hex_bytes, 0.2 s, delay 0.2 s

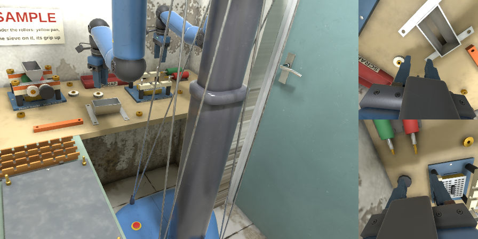R -49 435 1334, 0 100 0, 53 0 -85, 56. L -275 469 1009, 0 100 0, -40 0 -92, 34. Base. Camera 572, 6 51 86, 99 -12 0

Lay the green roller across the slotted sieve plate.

A237078B480A8017F366E800800800800800800A48800800800
